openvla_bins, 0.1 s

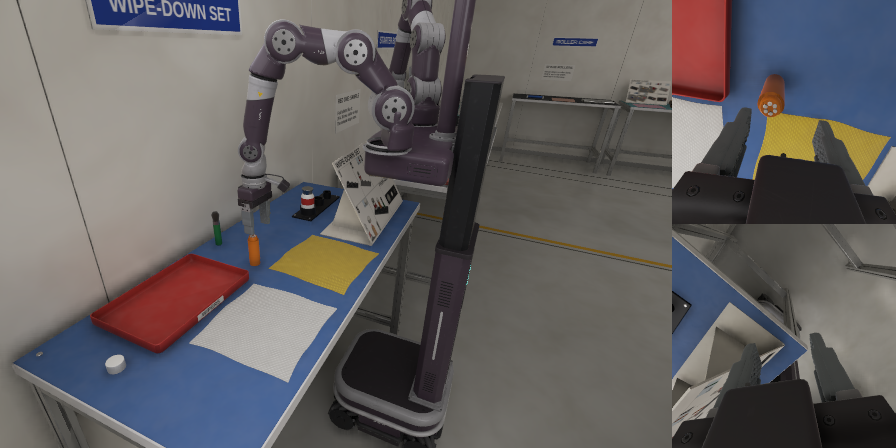R 237 -398 1593, -2 90 44, 87 -20 45, 53. L -228 2 1079, -3 89 45, 42 -40 82, 66. Base. Camera 608, 2 -90 -44

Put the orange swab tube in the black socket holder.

128 128 128 128 128 128 144 127 130 124 128 128 128 180 128 128 128
